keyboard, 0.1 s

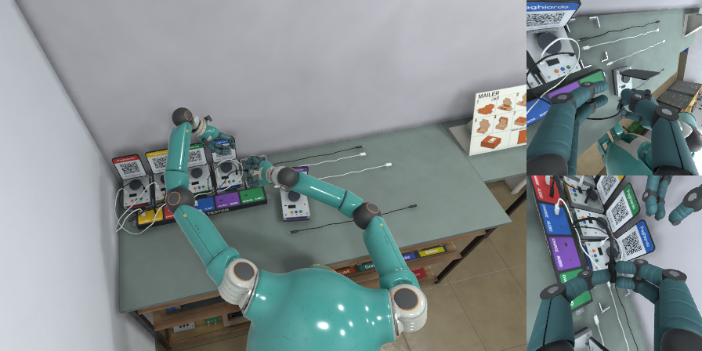R -72 1166 888, -62 55 56, 11 -65 76, 5, tips 0 -13 130, 12 9 131, -12 9 131. L -148 1098 947, 62 78 8, 79 -61 -9, 17, tips 0 18 145, 12 -17 146, -12 -16 146. Base. Camera 1388, -1 80 59, 100 1 0

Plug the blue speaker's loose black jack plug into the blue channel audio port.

R> a4 r6 w10 x5 L> d2 f1 s6 k1 q1 l1
